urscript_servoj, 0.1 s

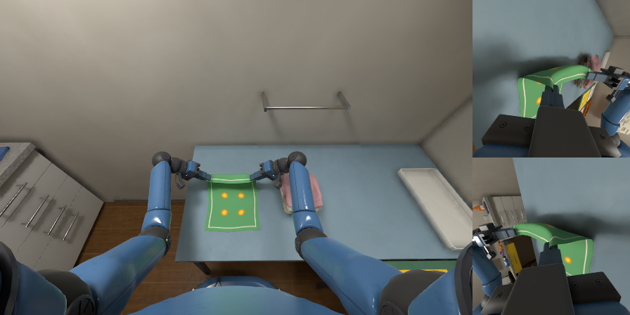R joints 3 20 76 48 -93 -2, 570 -79 117, 5 74 -67, 7 -67 -74, 2. L joints 10 21 74 48 -97 -7, 570 135 117, 6 -74 -67, -6 -67 74, 2. Torso joints 737. Base. Head 0 52. Camera 106 0 856, 62 0 -78, 0 -100 0
servoj([0.0594, 0.3484, 1.3186, 0.8387, -1.6243, -0.0388]) # right
rq_move(250) # right
servoj([0.1751, 0.3661, 1.2939, 0.8378, -1.7006, -0.1153]) # left
rq_move(250) # left
set_torso([0.737])
set_base([0.000, 0.000, 0.0000])
set_head([0.0007, 0.9011])

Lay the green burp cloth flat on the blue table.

servoj([0.0611, 0.3428, 1.3209, 0.8338, -1.6232, -0.0362]) # right
rq_move(255) # right
servoj([0.1732, 0.3613, 1.2952, 0.8325, -1.7026, -0.1110]) # left
rq_move(255) # left
set_base([0.000, 0.000, 0.0003])
set_head([0.0007, 0.9037])
